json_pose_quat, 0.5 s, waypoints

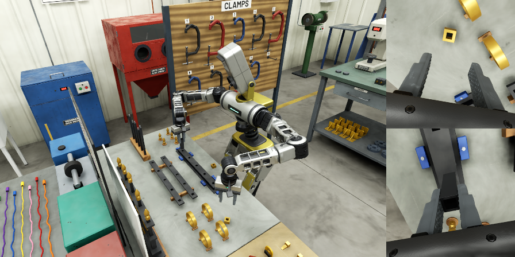R 370 -200 116, 0 0 -100, 100 -1 0, 20. L 452 372 146, 0 -1 -100, 65 -76 0, 50. Base. Camera 955 956 1019, -43 -73 -53, -85 53 -4
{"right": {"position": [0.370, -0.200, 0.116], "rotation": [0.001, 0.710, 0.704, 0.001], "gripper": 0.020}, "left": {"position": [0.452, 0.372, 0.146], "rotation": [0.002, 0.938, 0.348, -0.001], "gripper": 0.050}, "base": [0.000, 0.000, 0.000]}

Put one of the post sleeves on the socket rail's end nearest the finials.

{"right": {"position": [0.364, -0.210, 0.113], "rotation": [0.001, 0.711, 0.703, -0.001], "gripper": 0.000}, "left": {"position": [0.453, 0.377, 0.143], "rotation": [0.002, 0.932, 0.362, -0.001]}}
